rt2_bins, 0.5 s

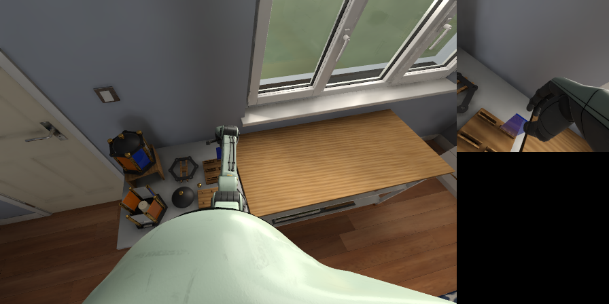R 754 -88 930, 0 0 -100, 100 4 0, 22, tips 19 35 149, 31 77 150, 8 77 150, -14 48 80. Base. Camera 101 -13 1787, 56 -10 -82, -18 -98 0

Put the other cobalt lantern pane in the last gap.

0 128 128 103 128 128 128 205 128 128 128 128 128 128 128 128 128 128 128 128 128 128 128
